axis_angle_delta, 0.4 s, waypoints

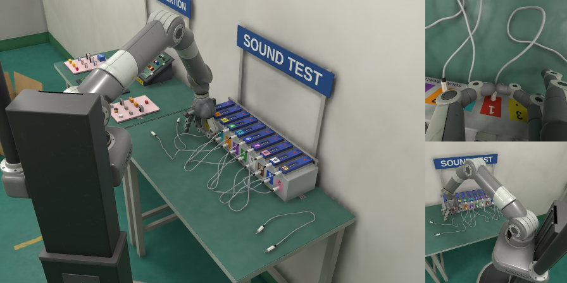R 632 -283 842, -3 -10 -100, 71 70 -9, 0, tips 0 -14 159, 30 101 174, 0 8 160, -30 101 174. Base. Camera -973 -442 1912, 82 7 -57, 9 -100 1

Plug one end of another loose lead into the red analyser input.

position: 0.9 -1.0 0.4; rotation: -0.54 -0.76 0.37 0.7; thumb: 0.0 0.3 -0.2; index: 0.0 0.0 0.0; middle: 0.0 -0.5 -0.3; ring: 0.0 0.0 0.0
base: 0.0 0.0 0.0
